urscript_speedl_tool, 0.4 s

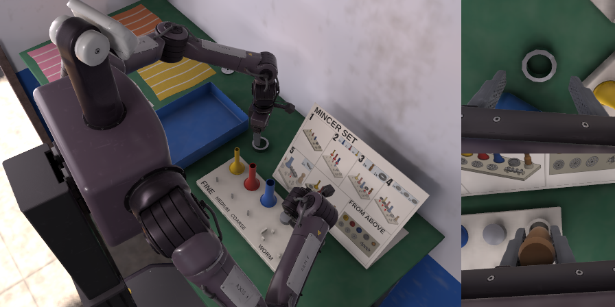R 212 1161 608, 26 94 21, 62 0 -79, 32. L 92 1190 979, 0 100 0, -35 0 -94, 84. Base. Camera 1267, -1 80 60, 100 1 0

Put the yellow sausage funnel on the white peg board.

speedl(in_tool([0.005, -0.003, 0.009, 0.00, 0.00, 0.00]), a=5) # right
rq_move(194) # right
speedl(in_tool([0.000, 0.000, 0.000, 0.00, 0.00, 0.00]), a=5) # left
rq_move(60) # left
set_base([0.000, 0.000, 0.000])
